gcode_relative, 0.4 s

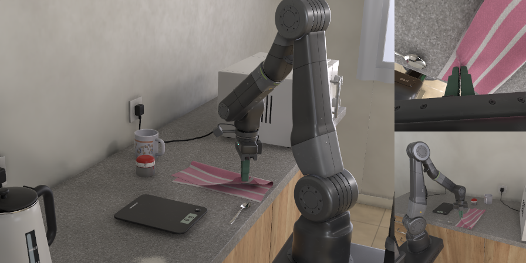R 349 -199 60, 0 0 -100, 52 -85 0, 2. Camera -204 1294 730, 41 -86 -32, -90 -44 1

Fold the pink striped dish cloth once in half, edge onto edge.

G91 G1 X-16.8 Y3.9 Z-1.1 A0.0 B0.1 C9.6 S1.6
